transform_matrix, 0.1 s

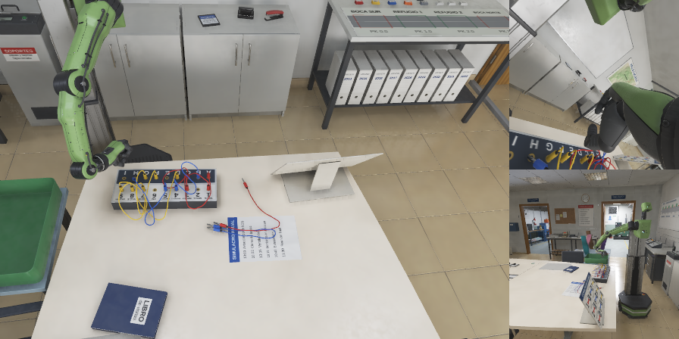R 29 -510 235, 51 23 -83, 49 71 50, 13, tips 17 27 107, 18 67 108, 6 43 74, -10 40 66. Base. Camera 110 -1547 1358, 27 58 -77, 94 -33 8
matrix: -0.706 0.489 0.512 0.029 0.662 0.712 0.232 -0.510 -0.252 0.503 -0.827 0.235; gripper: 0.013; thumb: 0.017 0.027 0.107; index: 0.018 0.067 0.108; middle: 0.006 0.043 0.074; ring: -0.010 0.040 0.066
base: 0.000 0.000 0.000

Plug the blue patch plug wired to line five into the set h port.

matrix: -0.620 0.672 0.406 0.029 0.772 0.615 0.162 -0.521 -0.141 0.414 -0.899 0.199; index: 0.017 0.067 0.108; middle: 0.006 0.043 0.073
